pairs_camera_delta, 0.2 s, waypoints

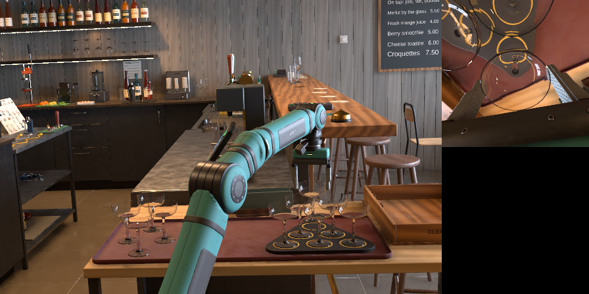R 294 124 1862, 5 99 17, -95 -1 33, 93. Camera 599, -4 -98 -17

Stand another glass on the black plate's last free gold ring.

position x=+4 y=+3 z=-6 rotation rx=-0.1 ry=+0.0 rz=+0.0 grip=-6
